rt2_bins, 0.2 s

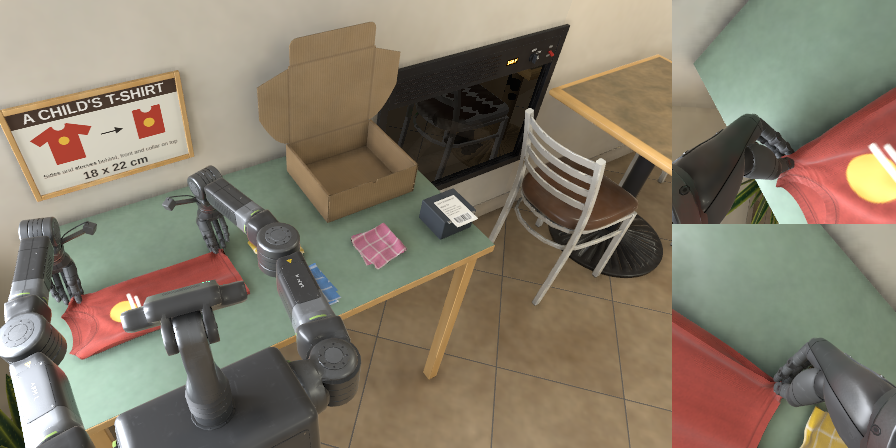R 657 -193 26, -56 -1 -83, 83 -1 -56, 0, tips 15 38 125, 21 50 126, 4 50 125, -13 47 122, -28 49 110. L 658 169 28, -56 0 -83, -83 -1 56, 0, tips 15 -39 125, 22 -52 126, 4 -52 125, -13 -47 122, -27 -49 110. Base. Camera -365 57 1157, 60 -38 -71, -50 -87 4

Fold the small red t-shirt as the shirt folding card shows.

0 128 128 128 128 128 128 255 128 128 128 128 128 128 128 128 128 128 128 128 128 128 128 128 128 128 128 128 128 255 128 128 128 128 128 128 128 128 128 128 128 128 128 128 128 128 128 128
